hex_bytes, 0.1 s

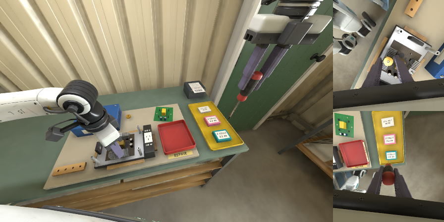R 257 188 302, 0 100 0, 100 0 -6, 29. L -193 412 195, 0 100 0, -75 1 66, 37. Base. Head 8 45. Camera 497, 0 71 71, 100 0 0

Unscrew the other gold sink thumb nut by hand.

800800800800800800FFF8008008007F87F7849FFB800800800800800
